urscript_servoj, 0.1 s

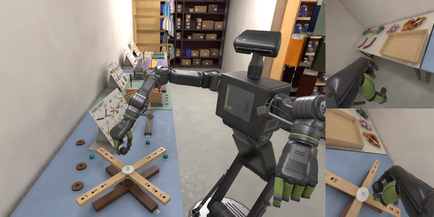R joints 99 28 -106 75 -102 50 -140, 645 -113 224, 0 0 -100, 97 26 0, 20, tips 16 22 124, 16 68 126, 6 45 63, -10 43 56, -22 41 51. L joints 75 77 -43 110 67 -99 48, 441 440 373, 0 -1 -100, -90 -43 0, 38, tips 15 -11 114, 15 -83 115, 6 -43 74, -10 -40 66, -21 -39 59. Torso joints 462. Base. Camera 877 621 772, -46 -78 -42, -87 50 1
servoj([1.7320, 0.4888, -1.8521, 1.3032, -1.7718, 0.8649, -2.4519]) # right
rq_move(202) # right
set_thumb([0.016, 0.022, 0.124]) # right
set_index([0.016, 0.068, 0.126]) # right
set_middle([0.006, 0.045, 0.063]) # right
set_ring([-0.010, 0.043, 0.056]) # right
set_little([-0.022, 0.041, 0.051]) # right
servoj([1.3118, 1.3513, -0.7423, 1.9273, 1.1771, -1.7353, 0.8431]) # left
rq_move(155) # left
set_thumb([0.015, -0.011, 0.114]) # left
set_index([0.015, -0.083, 0.115]) # left
set_middle([0.006, -0.043, 0.074]) # left
set_ring([-0.010, -0.040, 0.066]) # left
set_little([-0.021, -0.039, 0.059]) # left
set_torso([0.462])
set_base([0.000, 0.000, 0.0000])

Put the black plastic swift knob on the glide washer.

servoj([1.7299, 0.4904, -1.8509, 1.2995, -1.7681, 0.8628, -2.4578]) # right
rq_move(242) # right
set_thumb([0.017, 0.040, 0.120]) # right
set_index([0.018, 0.050, 0.121]) # right
set_ring([-0.011, 0.043, 0.055]) # right
set_little([-0.021, 0.041, 0.051]) # right
servoj([1.3145, 1.3450, -0.7435, 1.9273, 1.1732, -1.7407, 0.8448]) # left
rq_move(154) # left
set_middle([0.006, -0.043, 0.073]) # left
set_base([-0.004, 0.008, -0.0019])
